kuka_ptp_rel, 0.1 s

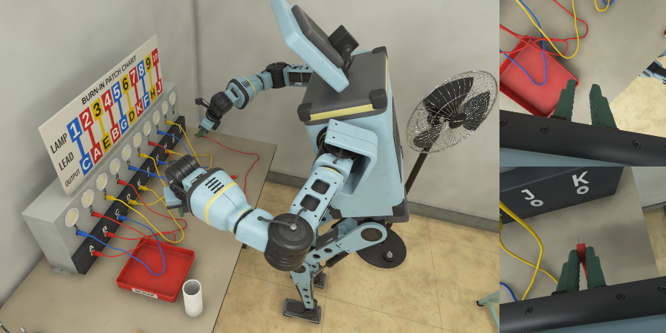R joints 96 25 -86 87 46 -72 67, 629 -111 64, 50 0 -87, 1 -100 0, 11. L joints 122 83 -92 109 100 -83 -33, 440 429 207, 11 -21 -97, -85 -53 1, 22. Torso joints 424. Base. Camera 106 1056 1016, 18 -72 -67, -96 -28 5

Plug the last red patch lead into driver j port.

R: PTP_REL {A1 0.02, A2 -2.77, A3 0.26, A4 -4.34, A5 0.28, A6 0.79, A7 -1.16}
R: GRIP(0.0)
L: PTP_REL {A1 0.05, A2 0.03, A3 0.04, A4 0.08, A5 0.00, A6 -0.05, A7 0.06}
